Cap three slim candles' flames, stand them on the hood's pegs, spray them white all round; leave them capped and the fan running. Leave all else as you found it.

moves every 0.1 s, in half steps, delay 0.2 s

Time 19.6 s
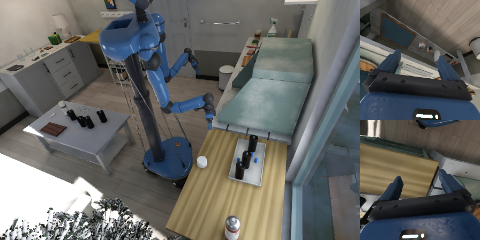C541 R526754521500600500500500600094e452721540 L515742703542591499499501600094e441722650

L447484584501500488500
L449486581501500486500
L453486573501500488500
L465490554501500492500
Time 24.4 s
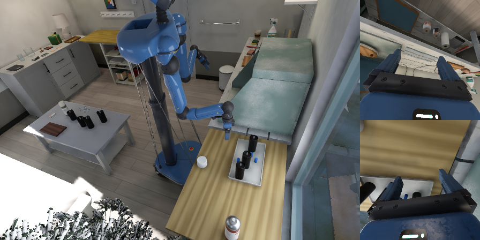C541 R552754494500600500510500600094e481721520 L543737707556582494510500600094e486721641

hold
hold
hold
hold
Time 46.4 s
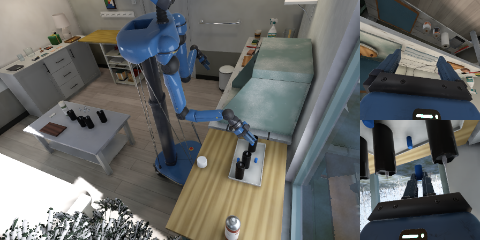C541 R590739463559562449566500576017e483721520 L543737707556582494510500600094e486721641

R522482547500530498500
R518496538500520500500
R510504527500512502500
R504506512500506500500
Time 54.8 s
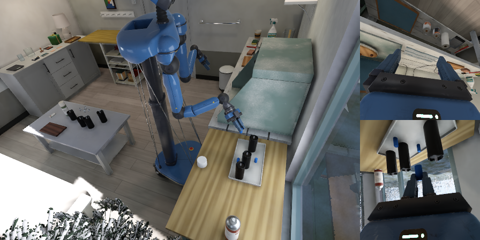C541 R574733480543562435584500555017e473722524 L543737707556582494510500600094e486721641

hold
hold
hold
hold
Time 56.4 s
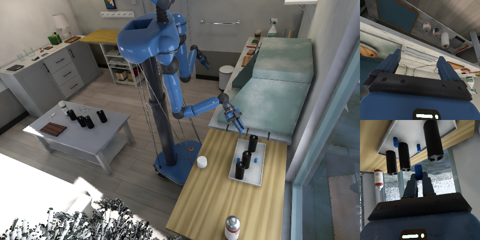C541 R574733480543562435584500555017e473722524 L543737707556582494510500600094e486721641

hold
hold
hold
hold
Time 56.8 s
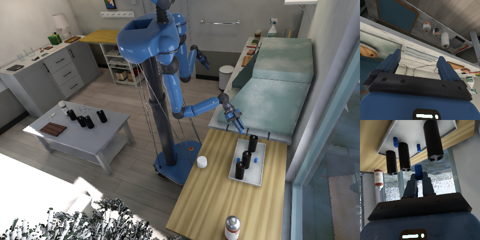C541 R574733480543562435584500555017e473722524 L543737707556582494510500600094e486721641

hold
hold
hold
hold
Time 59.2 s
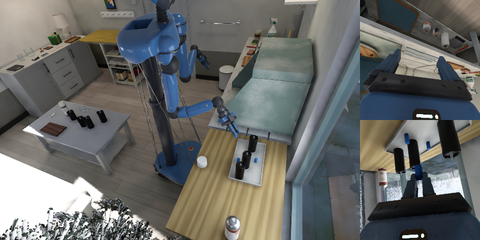C541 R564734472543562435583500555017e464721525 L543737707556582494510500600094e486721641

hold
hold
hold
hold
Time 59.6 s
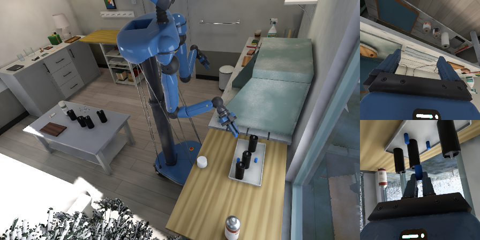C541 R564734472544562435583500555017e464721525 L543737707556582494510500600094e486721641

hold
hold
hold
hold
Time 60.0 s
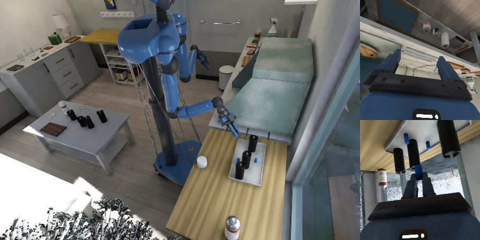C541 R564734472544562435583500555017e464721525 L543737707556582494510500600094e486721641

hold
hold
hold
hold
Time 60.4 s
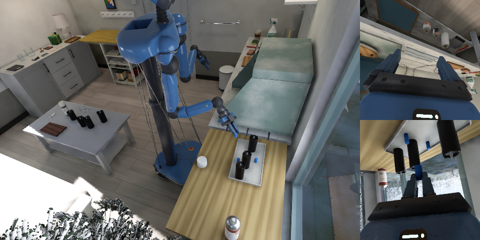C541 R564734472544562435583500555017e464721525 L543737707556582494510500600094e486721641

hold
hold
hold
hold
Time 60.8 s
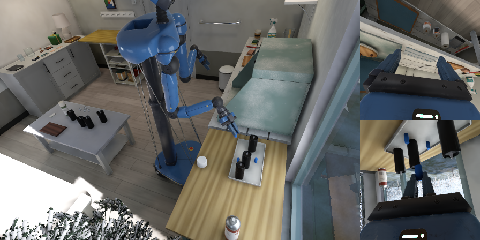C541 R564734472544562435583500555017e464721525 L543737707556582494510500600094e486721641

hold
hold
hold
hold
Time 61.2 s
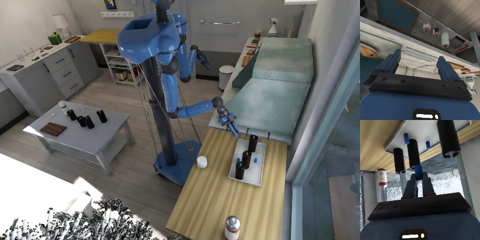C541 R564734472544562435583500555017e464721525 L543737707556582494510500600094e486721641

hold
hold
hold
hold
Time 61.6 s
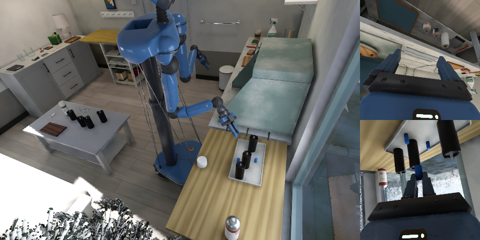C541 R564734472544562435583500555017e464721525 L543737707556582494510500600094e486721641

hold
hold
hold
hold
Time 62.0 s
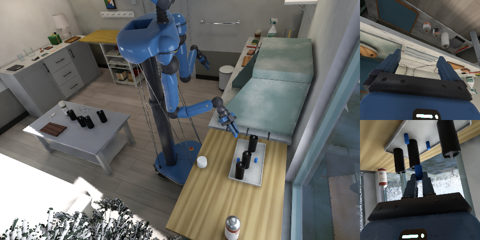C541 R564734472544562435583500555017e464721525 L543737707556582494510500600094e486721641

hold
hold
hold
hold
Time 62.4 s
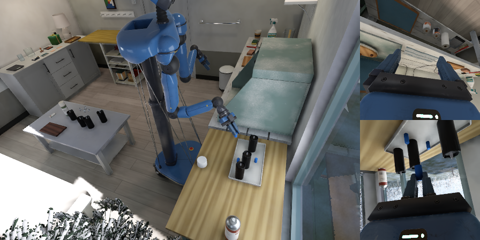C541 R564734472544562435583500555017e464721525 L543737707556582494510500600094e486721641

hold
hold
hold
hold
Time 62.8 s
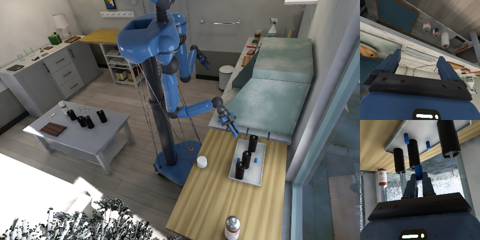C541 R564734472544562435583500555017e464721525 L543737707556582494510500600094e486721641

hold
hold
hold
hold
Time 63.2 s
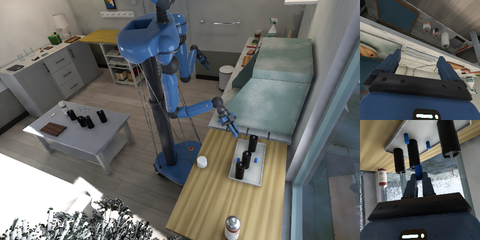C541 R564734472544562435583500555017e464721525 L543737707556582494510500600094e486721641

hold
hold
hold
hold
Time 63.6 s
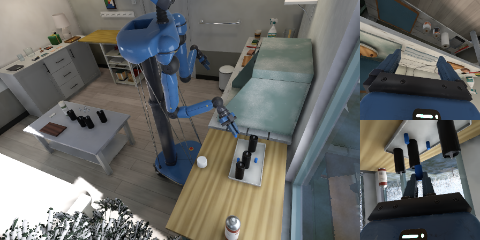C541 R564734472544562435583500555017e464721525 L543737707556582494510500600094e486721641

hold
hold
hold
hold
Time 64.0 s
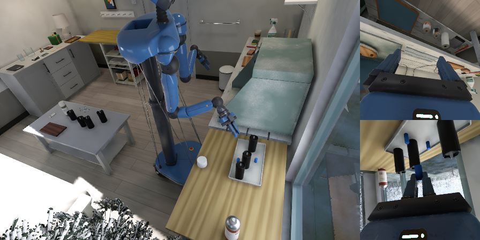C541 R564734472544562435583500555017e464721525 L543737707556582494510500600094e486721641

hold
hold
hold
hold
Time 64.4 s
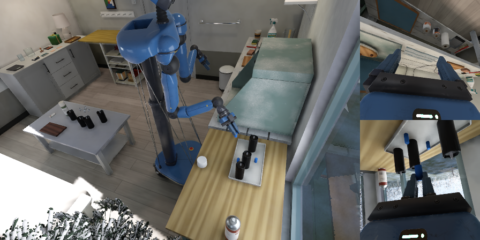C541 R564734472544562435583500555017e464721525 L543737707556582494510500600094e486721641

hold
hold
hold
hold
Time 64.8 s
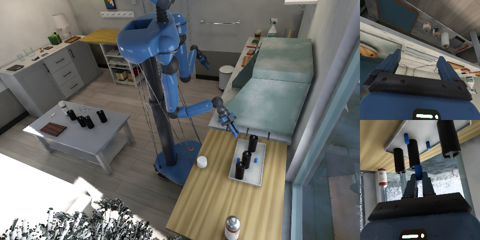C541 R564734472544562435583500555017e464721525 L543737707556582494510500600094e486721641

hold
hold
hold
hold
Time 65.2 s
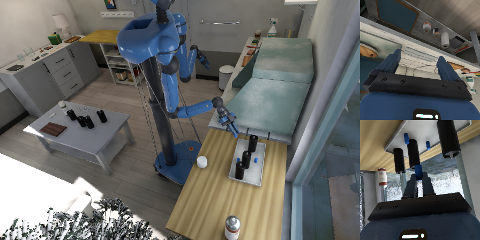C541 R564734472544562435583500555017e464721525 L543737707556582494510500600094e486721641

hold
hold
hold
hold
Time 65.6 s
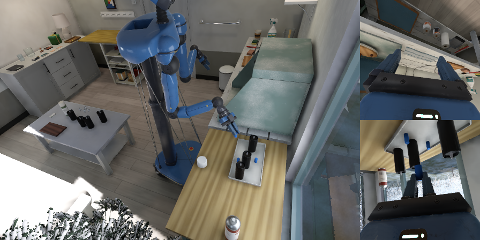C541 R564734472544562435583500555017e464721525 L543737707556582494510500600094e486721641

hold
hold
hold
hold
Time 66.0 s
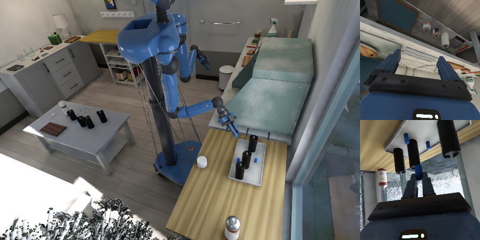C541 R564734472544562435583500555017e464721525 L543737707556582494510500600094e486721641

hold
hold
hold
R500500498
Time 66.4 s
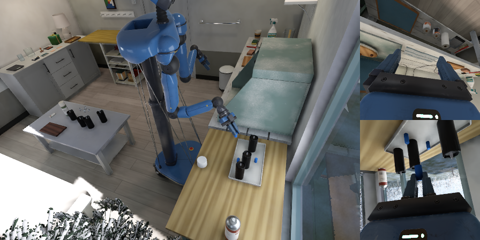C541 R564734472544562435583500555017e464721525 L543737707556582494510500600094e486721641

R504498487
R510496472500502500500
R516496449
R521498432
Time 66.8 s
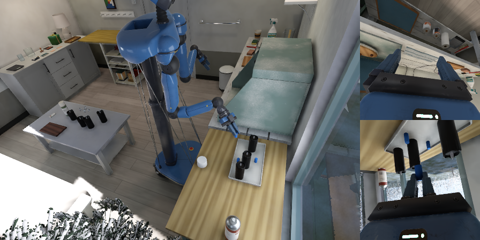C541 R565733470544562435583500555017e466721525 L543737707556582494510500600094e486721641

R519502440
R512502462
R503500483
R499500496
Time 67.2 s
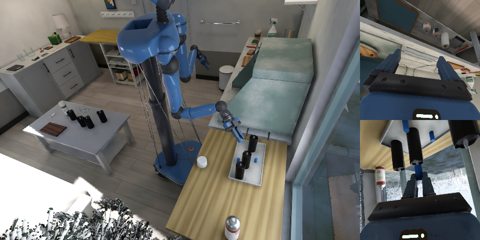C541 R569733458543562434584500555017e473722523 L543737707556582494510500600094e486721641

hold
hold
hold
hold
